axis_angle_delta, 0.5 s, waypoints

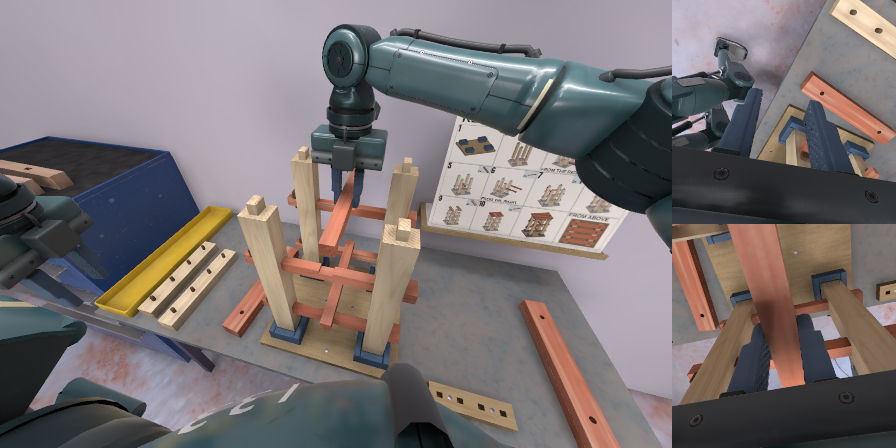R 448 91 398, -1 1 -100, 1 -100 -1, 24. L 200 429 349, 0 1 -100, 97 24 0, 37. Base. Head 15 41. Camera 111 22 630, 73 20 -65, 26 -97 0

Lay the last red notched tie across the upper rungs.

right position: 0.4 1.0 -6.1; rotation: -0.50 0.39 -0.77 0.3; gripper: 0.0
base: 0.0 0.0 0.0
